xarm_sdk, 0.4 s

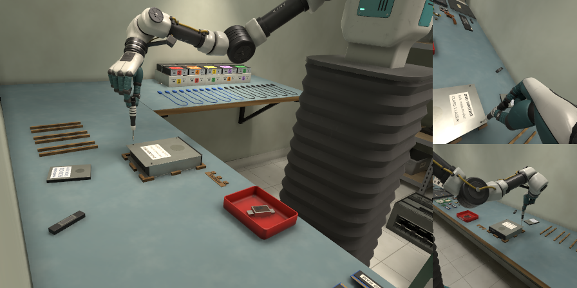R 555 -401 969, 5 14 -99, 83 55 12, 2, tips 22 36 125, 15 62 125, 6 43 66, -9 41 58, -20 38 54. Base. Camera 968 363 1226, -65 -65 -40, -73 67 9
arm.set_servo_cartesian([554.9, -401.1, 968.8, 173.3, -4.9, 124.1])
arm.set_gripper_position(17)
arm.move_thumb(22.0, 36.0, 124.7)
arm.move_index(15.4, 62.4, 125.5)
arm.move_middle(6.4, 43.3, 65.7)
arm.move_ring(-9.5, 41.3, 58.3)
arm.move_little(-20.2, 38.2, 53.8)
base.move(0.0, 0.0, 0.0)

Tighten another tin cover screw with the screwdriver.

arm.set_servo_cartesian([557.8, -400.1, 969.8, 172.9, -5.2, 141.9])
arm.set_gripper_position(0)
arm.move_thumb(20.5, 48.2, 120.8)
arm.move_index(17.4, 50.1, 121.7)
arm.move_middle(6.3, 43.4, 65.7)
arm.move_ring(-9.6, 41.5, 58.0)
arm.move_little(-19.9, 39.0, 54.3)
